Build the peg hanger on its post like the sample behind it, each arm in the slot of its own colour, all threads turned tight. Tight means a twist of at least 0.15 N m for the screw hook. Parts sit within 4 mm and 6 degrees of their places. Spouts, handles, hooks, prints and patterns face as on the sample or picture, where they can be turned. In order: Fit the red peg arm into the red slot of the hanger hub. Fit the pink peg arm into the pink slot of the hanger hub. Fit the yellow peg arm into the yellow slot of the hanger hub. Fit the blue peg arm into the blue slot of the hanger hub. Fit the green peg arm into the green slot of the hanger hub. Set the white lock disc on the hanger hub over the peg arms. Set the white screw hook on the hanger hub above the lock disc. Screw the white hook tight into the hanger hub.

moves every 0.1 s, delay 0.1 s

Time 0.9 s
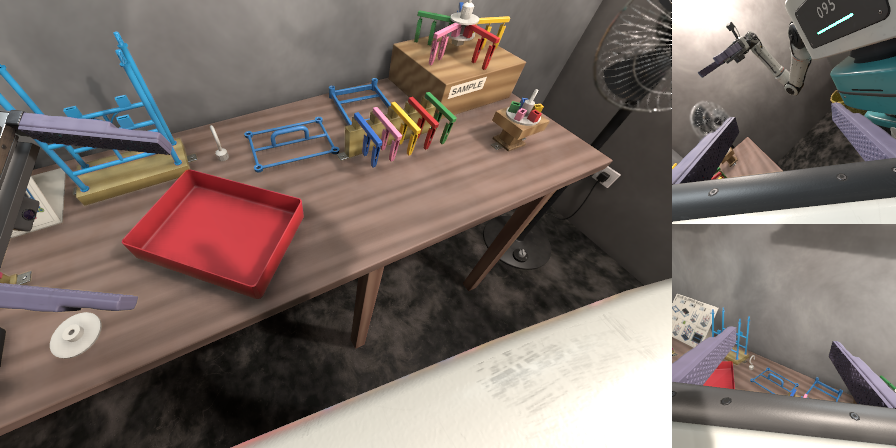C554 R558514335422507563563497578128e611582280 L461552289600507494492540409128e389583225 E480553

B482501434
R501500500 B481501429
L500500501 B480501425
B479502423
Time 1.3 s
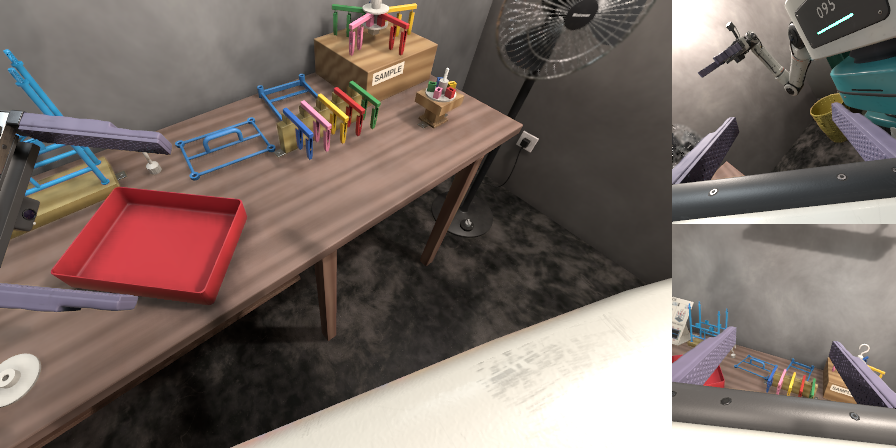C554 R558514335422507563563497578128e613582277 L461552290600507494491540409128e390583227 E480553

B478502421
L500500499500500500500 B478502420
B478501420
R500500500 B478501422
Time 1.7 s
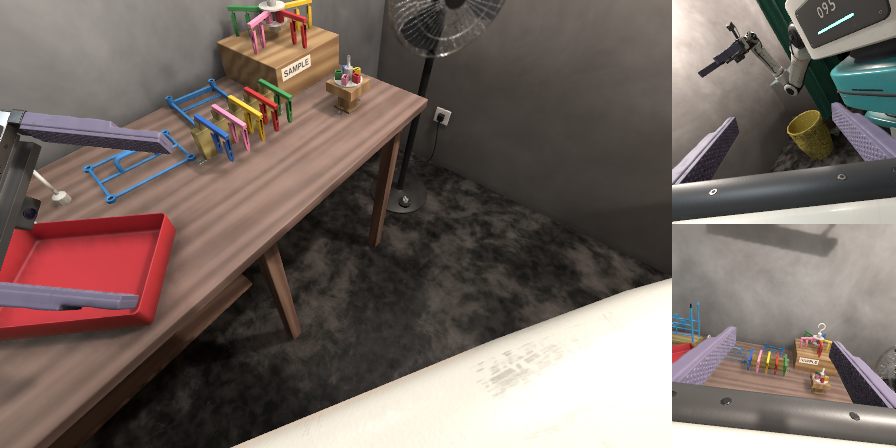C553 R558514335422507563563497578128e610582281 L461552290600507494491540409128e389583225 E480553

B479501425
B481502428
B482502433
B483501439
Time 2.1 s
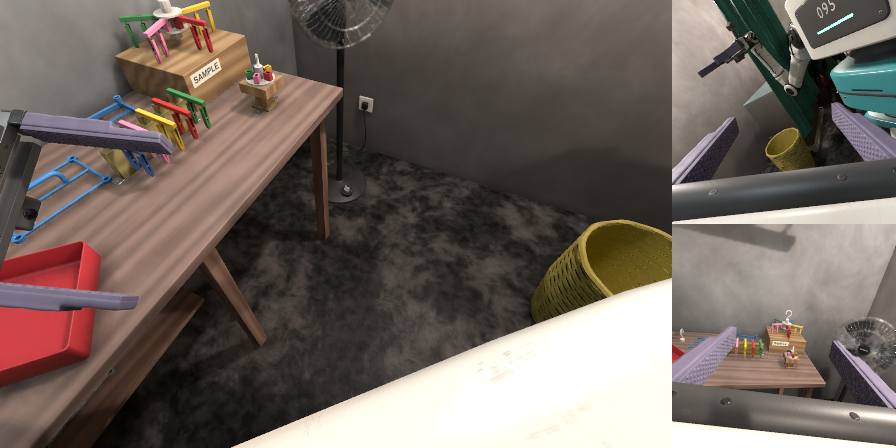C554 R558514335422507563563497578128e613582277 L461552289600507493491540409128e390583228 E480553

B485500445
B487500452
B489501461
R498500501 L498500500 B492501470
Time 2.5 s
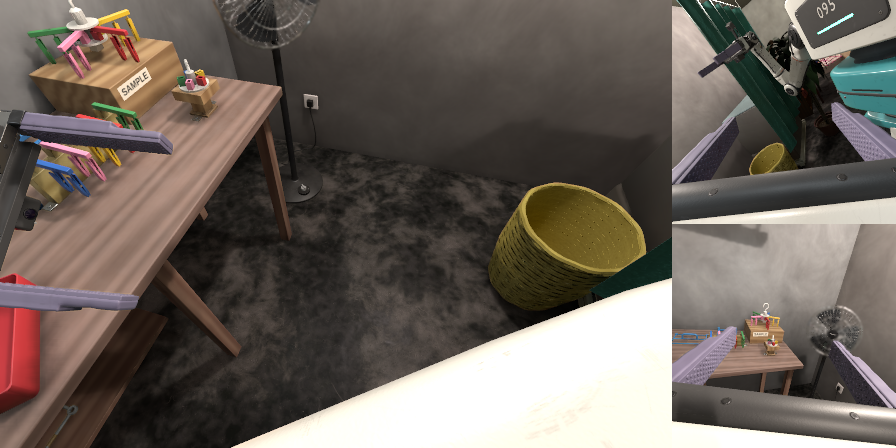C554 R558514335422507563563497578128e611582279 L461552289600507494491540409128e389583226 E480553

B494500479
B497500488
B501500494
R498500500 B508500494
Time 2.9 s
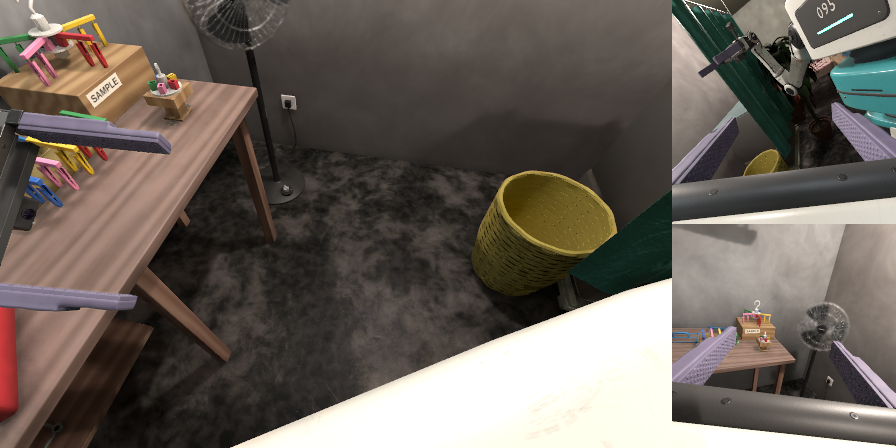C553 R558514335423507563563497578128e612582277 L461552290600507494491541409128e389583228 E480553

B518500487
R500501502 B529499477
R501501502 B539499469
B547498463
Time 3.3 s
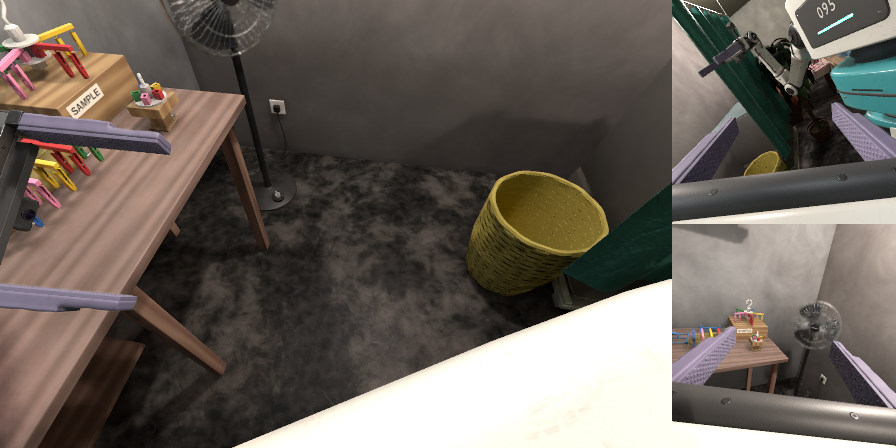C553 R558513335423507563563496578128e613582276 L461552290600507494492541409128e390583224 E480553

B554498458
B560497453
B564497450
B565497449
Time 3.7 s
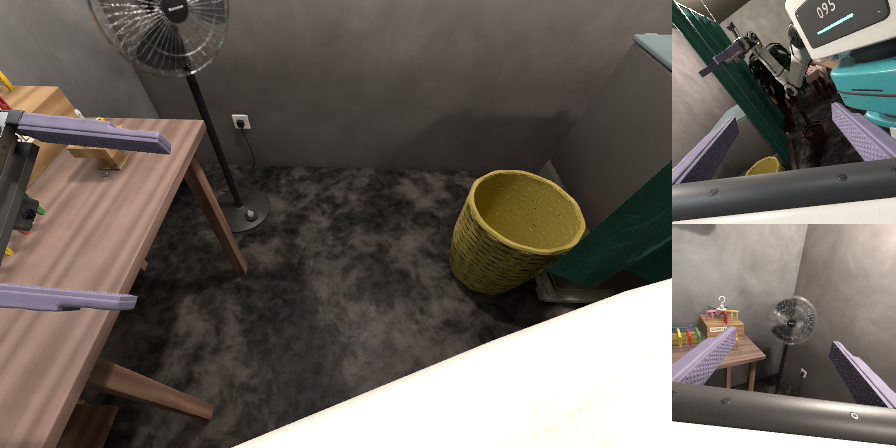C553 R558514335423507563563497578128e613582277 L461552290600507494491540409128e390583227 E480553

L501500500 B565497449
B564497450
R501500500 B561497452
B555498456
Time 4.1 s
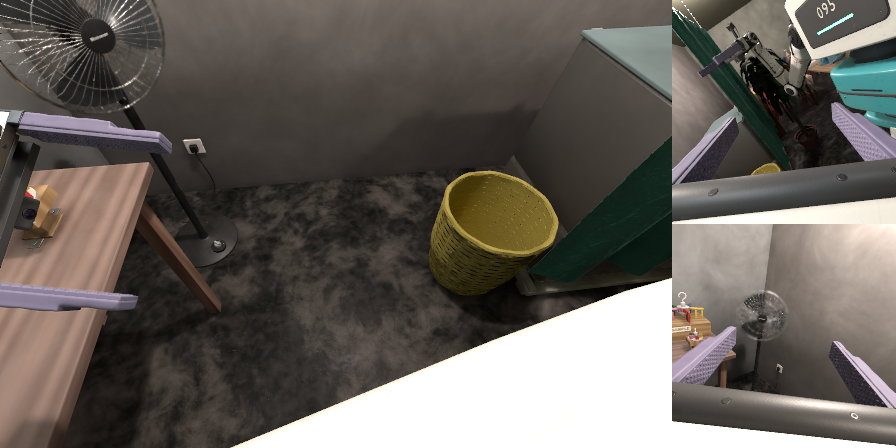C554 R558514335423507563563497578128e613582275 L461552289600507494491540409128e391583222 E480553

B548498462
B540499468
B531499475
B521499483
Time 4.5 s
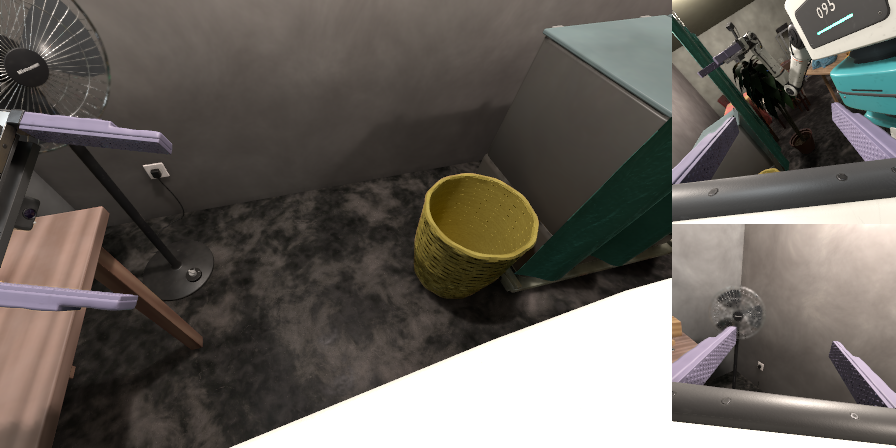C554 R558514335422507563563497578128e613582276 L461552289600507493491540409128e390583224 E480553

R499499499 B511500492
B503500500
L499500498 B500500507
L499500499 B500500513
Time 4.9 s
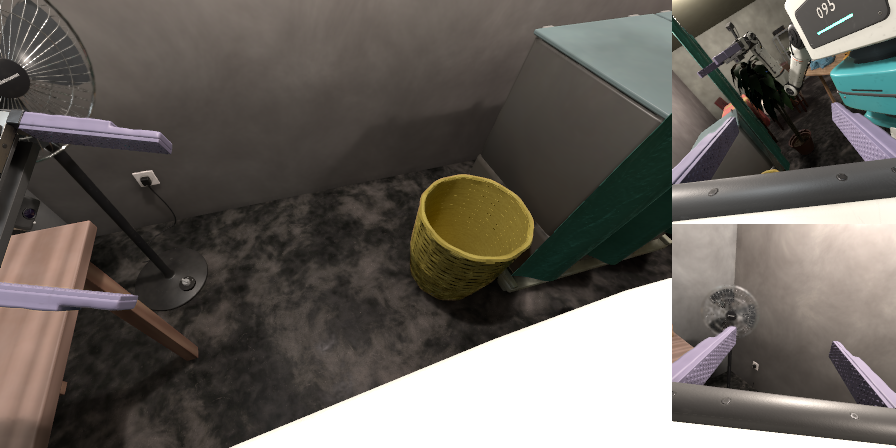C553 R558513335422507563563497578128e613582277 L461552289600507494491540409128e390583228 E480553

B501500518
B502500524
B503500531
R499500500 B503500537
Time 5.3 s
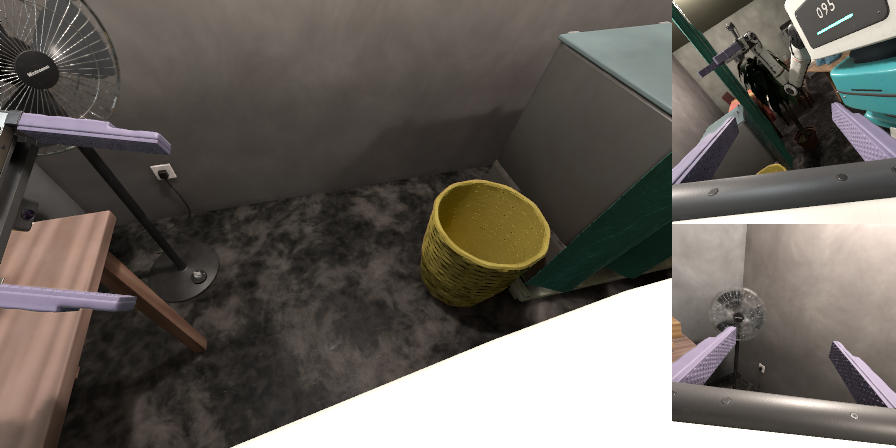C553 R558513335422507563563497578128e613582277 L461552289600507494491540409128e389583227 E480553

B503501542
B504501547
R499500500 B504500553
L499500500 B504500558
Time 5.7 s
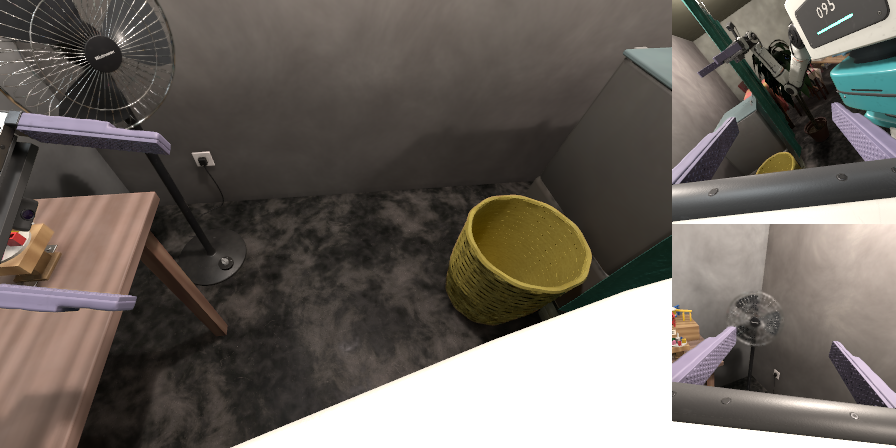C553 R557513335422507563563497578128e614582275 L461552289600507494492540409128e390583229 E480553

B504500562
B504500565
B505500569
B505500573
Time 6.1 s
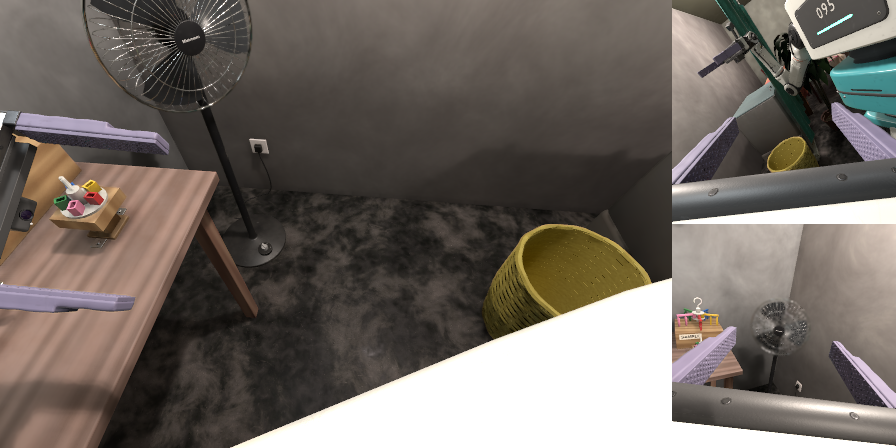C553 R557514335422507563563497578128e613582277 L460552289600507494492540409128e389583227 E480553

B505501576
B506501578
L500500499500499500500 B506500580
R500500501 B506500582
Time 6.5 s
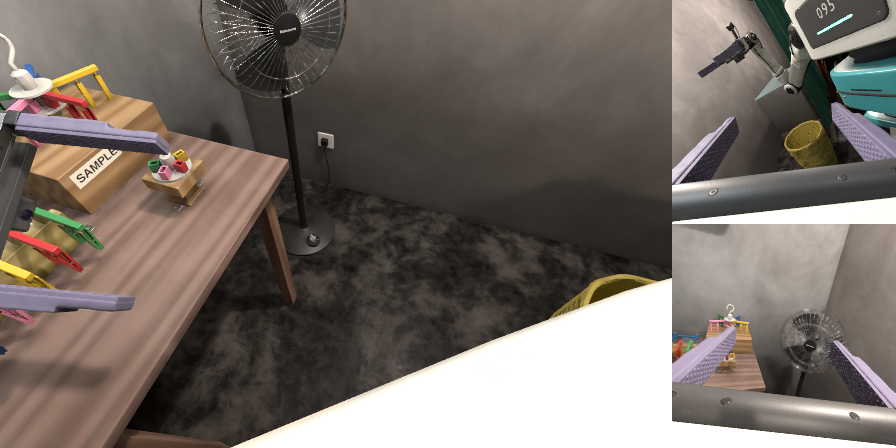C553 R557513335422507563563497578128e615582273 L460552289600507494492541409128e390583230 E480553

R500500500 B506501583
B506501584
B505500584
L500500500 B505500584
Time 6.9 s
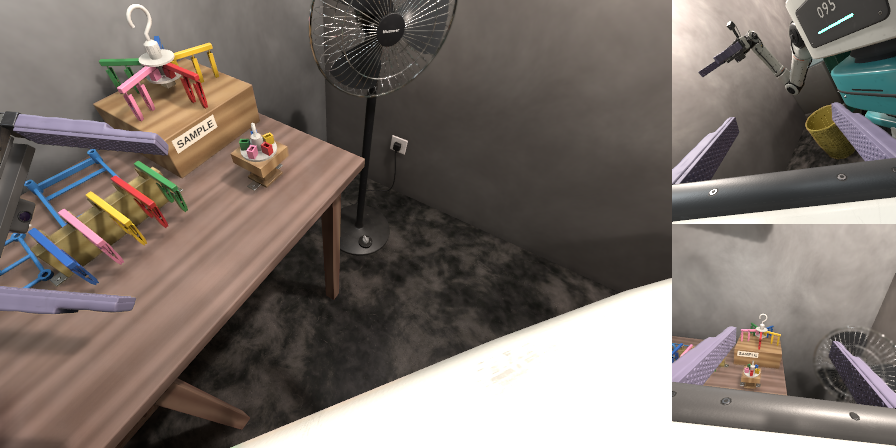C554 R557514335422507563563497578128e615582273 L460552289600507495493540409128e390583230 E480553

B506500583
B506501582
B506501580
B505500578
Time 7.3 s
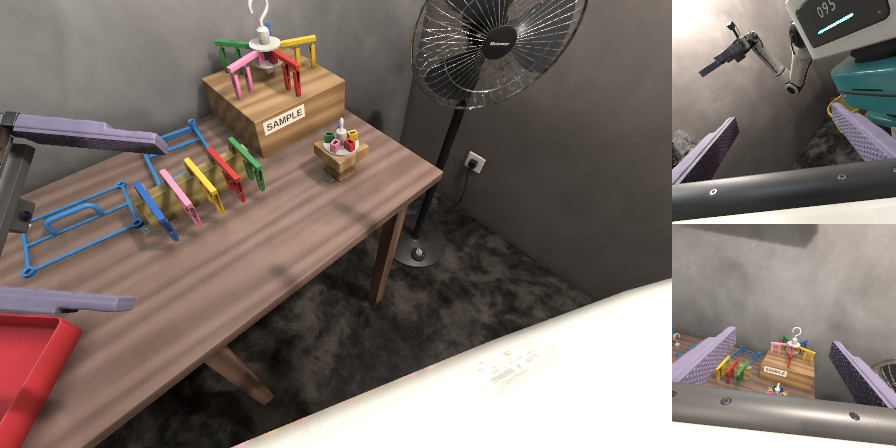C554 R557514335422507563563497578128e613582277 L460552289600507495493540409128e389583226 E480553

B505500576
B505500573
B505501569
L500500500500501500500 B505501565
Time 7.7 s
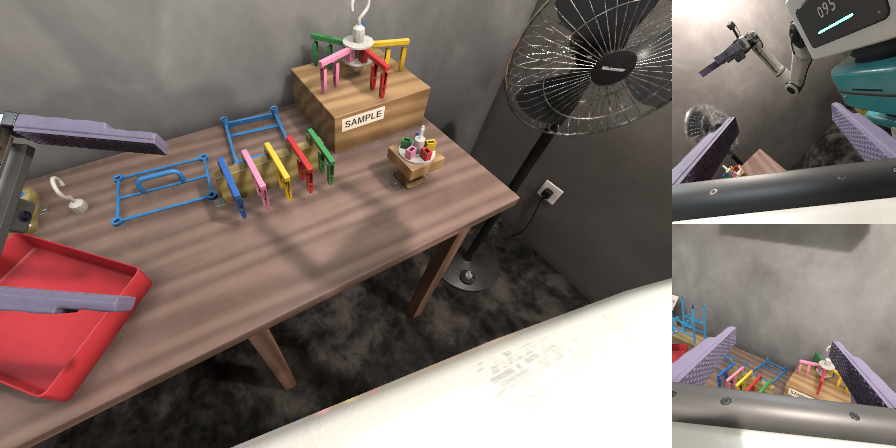C554 R557514335422507563563497578128e614582274 L460552289600507495493540409128e390583229 E480553

B504500561
R501500500 B504500557
L501500500 B504500553
B503500548
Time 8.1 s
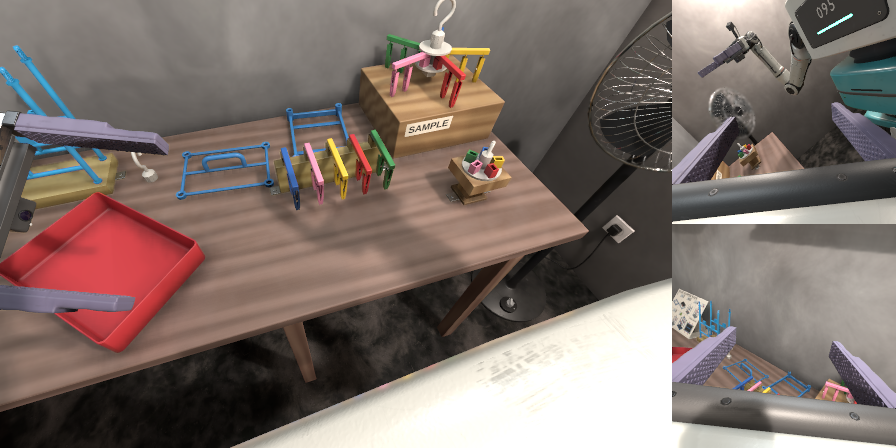C553 R557514335422507563563497578128e614582275 L460552289600507494492540409128e390583229 E480553

B503500542
R501500499 B502500536
B502500530
L501500500 B502500524
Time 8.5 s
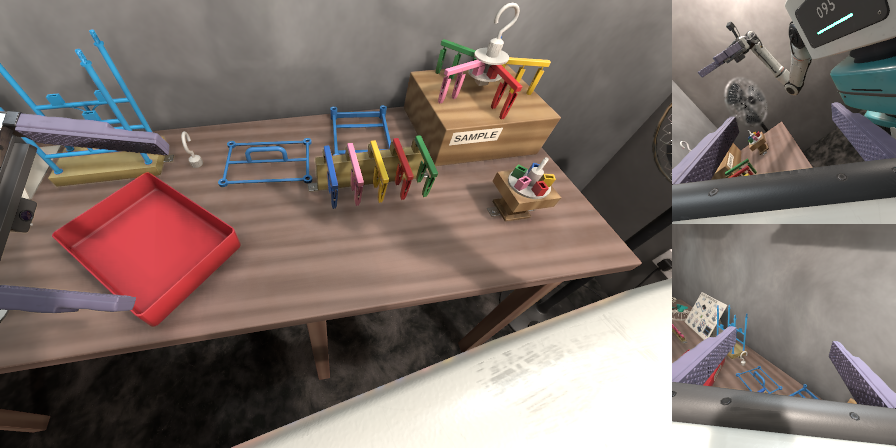C554 R557514335422507563563497578128e613582277 L460552289600507494492540409128e389583227 E480553

B502500519
R501500500 B501500513
B500500506
R501500499
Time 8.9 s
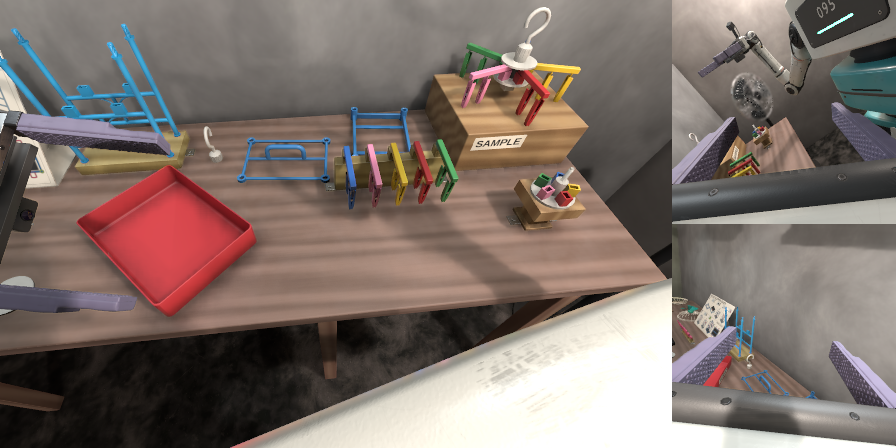C554 R558514335422507563563497578128e613582277 L461552289600507494492540409128e390583227 E480553

hold
hold
R499502501500500500460
R498512506498503499460
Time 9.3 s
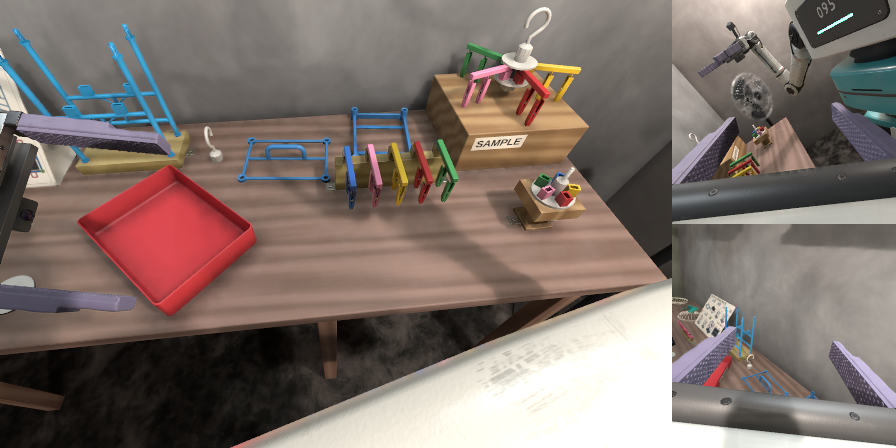C553 R558514335422507563563497578128e613582277 L461552289600507494492540409128e390583227 E480553

R496524512495506497460
R494536518492510496460
R493545522490512496460
R492549524490513495460
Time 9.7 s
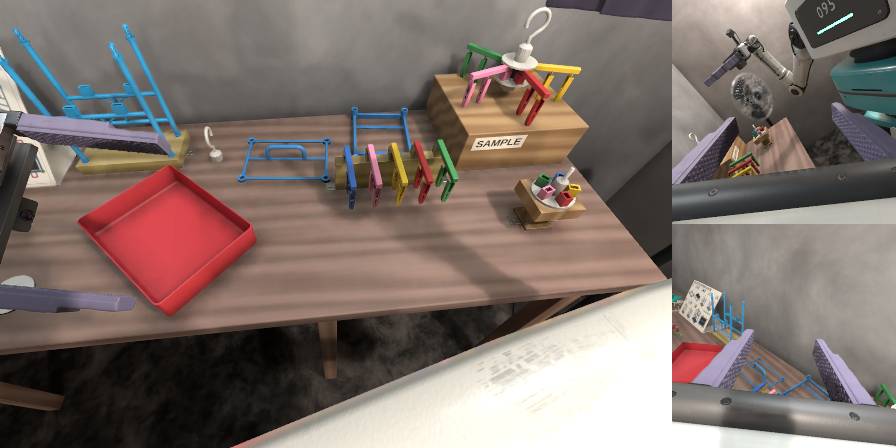C553 R555526341430516570571500570072e611586273 L461552289600507494492540409128e389583227 E480553

R492550524490513495467
R492550523489513495500
R493549523489513495500
R493549523489513494500
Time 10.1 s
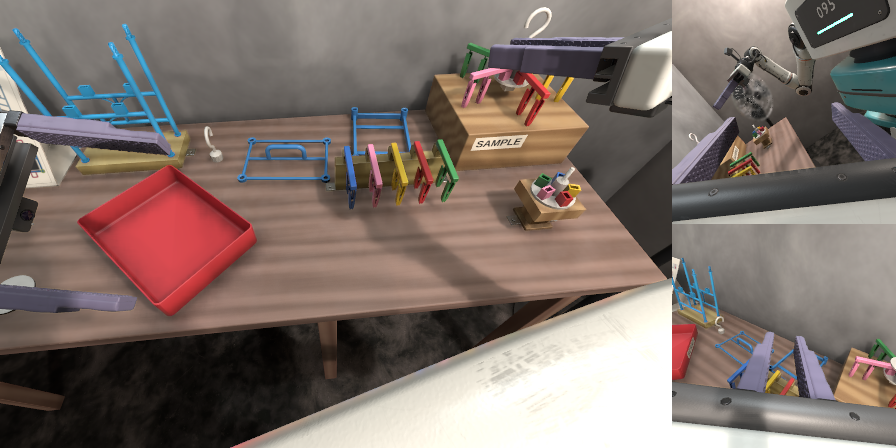C553 R552548352447533578583504555028e610590267 L461552289600507494492540409128e389583227 E480553

R493549523489513494500
R493549523489514495500
R493549523489514495500
R493549522490513495500e486504520
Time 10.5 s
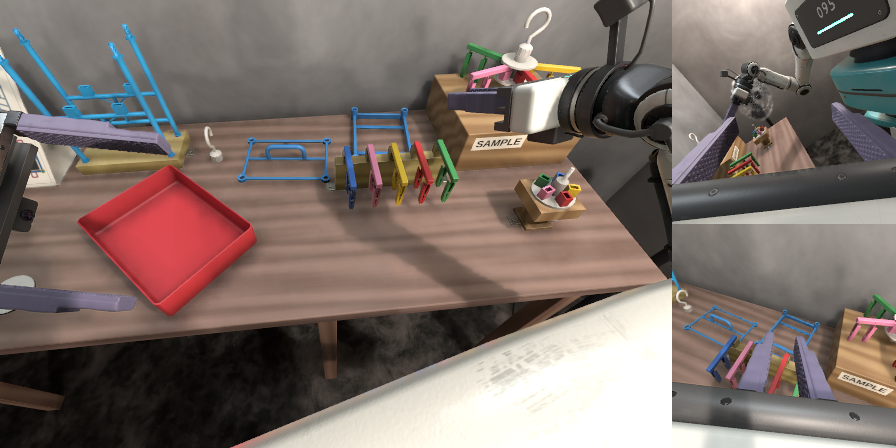C553 R548570362466549580593505536028e611588269 L461552289600507494492540409128e389583227 E480553

R494549521490512495500
R494549519491511496500
R494548517492510496500
R495539513493508497500
